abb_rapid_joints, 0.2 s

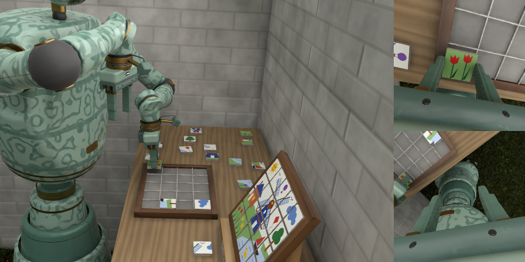R joints 115 29 -84 131 147 -111 139, 302 -84 1103, 0 -1 -100, 0 -100 1, 60. L joints 35 43 -67 137 84 -130 146, 287 165 833, 10 3 -99, 37 -93 1, 47. Torso joints 331. Base. Camera 825 -970 1504, -30 87 -40, 94 35 5
T_ROB_R: MoveAbsJ [114.6,29.3,-84.4,131.0,146.7,-110.9,138.6], vmax, fine, tool0;
T_ROB_R: g_MoveTo 60.0;
T_ROB_L: MoveAbsJ [35.1,43.1,-66.7,136.9,83.7,-129.5,146.1], vmax, fine, tool0;
T_ROB_L: g_MoveTo 47.1;
Set_torso [331.0];
Set_base [0.0,0.0,0.0];

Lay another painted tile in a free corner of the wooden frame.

T_ROB_L: MoveAbsJ [35.1,42.2,-67.3,135.5,83.2,-129.8,145.9], vmax, fine, tool0;
T_ROB_L: g_MoveTo 42.3;
Set_base [0.0,-0.1,0.0];
